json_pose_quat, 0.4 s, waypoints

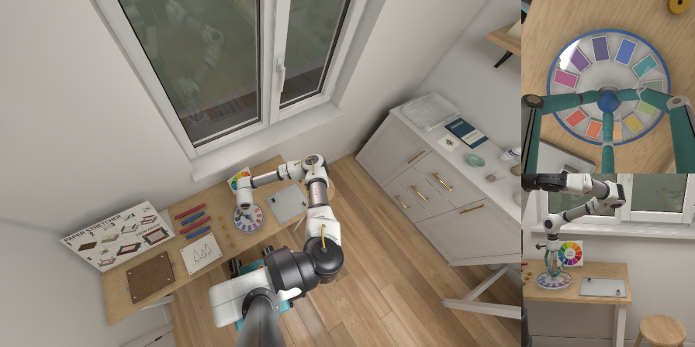R 380 -62 806, 0 0 -100, 99 17 0, 24, tips 0 -18 198, 16 9 199, -16 9 199. Base. Camera 37 -28 1995, 44 -15 -89, -33 -94 0
{"arm": {"position": [0.380, -0.062, 0.806], "rotation": [0.000, -0.644, -0.765, -0.001], "gripper": 0.024, "thumb": [0.000, -0.018, 0.198], "index": [0.016, 0.009, 0.199], "middle": [-0.016, 0.009, 0.199]}, "base": [0.000, 0.000, 0.000]}

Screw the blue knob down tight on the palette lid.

{"arm": {"position": [0.380, -0.062, 0.802], "rotation": [0.002, -0.939, -0.343, 0.000], "gripper": 0.009, "thumb": [0.000, 0.000, 0.192], "index": [-0.009, -0.004, 0.188], "middle": [0.008, -0.004, 0.189]}}
